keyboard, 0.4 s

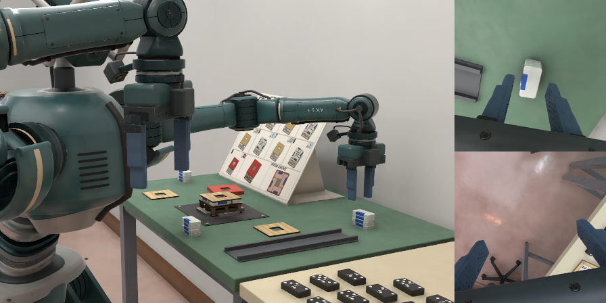R -91 184 858, 0 100 0, 39 0 92, 110. L 318 377 1489, -1 100 -1, 86 1 51, 40. Base. Camera 456, 0 18 98, 100 0 0

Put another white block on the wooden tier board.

L> d1 f8 q1
